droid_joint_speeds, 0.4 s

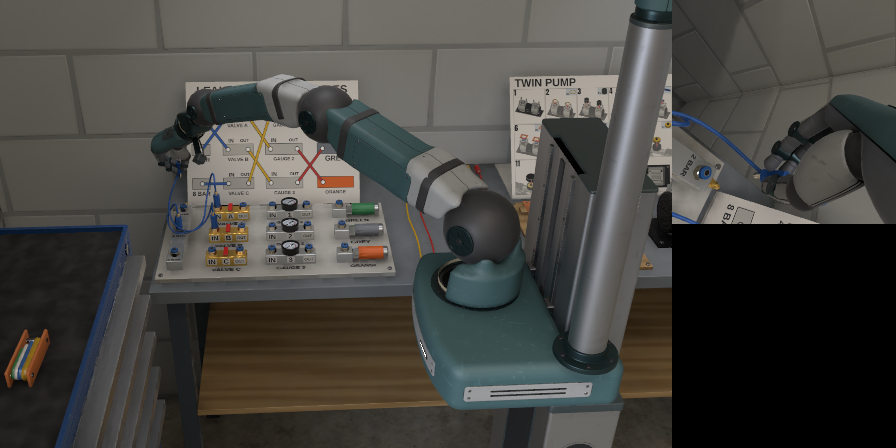R joints 48 70 41 23 -44, 598 -618 959, -13 -48 -87, 97 -25 -1, 4, tips 15 36 124, 24 54 124, 6 57 125. Torso joints 673. Base. Camera 347 1037 1797, -5 -85 -52, -100 6 0

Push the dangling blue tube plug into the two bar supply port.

[0.01, 0.31, -0.28, -0.02, -0.01, 1.00, 0.000, 0.000, 0.000, 0.000, 0.000, 0.000, 0.000, 0.000, 0.000, 0.000, 0.000, 0.000, 0.000]
